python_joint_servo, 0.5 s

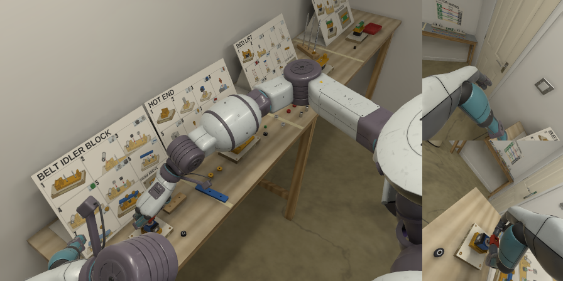R joints 115 43 -98 106 70 -40 -10, 761 -38 82, 34 -9 -94, 27 96 1, 11, tips 24 36 132, 26 79 135, 9 54 86. L joints 78 50 -11 129 41 -110 116, 697 343 425, 66 -44 -61, -42 -89 19, 119, tips 21 14 152, 30 -130 154, 6 -130 154. Torso joints 422. Base. Camera 294 543 1017, 31 -69 -65, -91 -41 0
right.servo_j([2.006, 0.745, -1.719, 1.842, 1.228, -0.698, -0.180])
right.gripper.move(0.011)
right.move_thumb(0.024, 0.036, 0.132)
right.move_index(0.026, 0.079, 0.135)
right.move_middle(0.009, 0.054, 0.086)
left.servo_j([1.354, 0.879, -0.191, 2.245, 0.718, -1.925, 2.026])
left.gripper.move(0.119)
left.move_thumb(0.021, 0.014, 0.152)
left.move_index(0.030, -0.130, 0.154)
left.move_middle(0.006, -0.130, 0.154)
torso.move(0.422)
base.move(0.000, 0.000, 0.000)

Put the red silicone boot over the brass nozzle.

right.servo_j([2.001, 0.742, -1.719, 1.837, 1.226, -0.694, -0.181])
right.gripper.move(0.007)
right.move_thumb(0.025, 0.037, 0.133)
right.move_index(0.027, 0.075, 0.133)
right.move_middle(0.009, 0.054, 0.084)
left.servo_j([1.355, 0.878, -0.192, 2.243, 0.718, -1.924, 2.026])
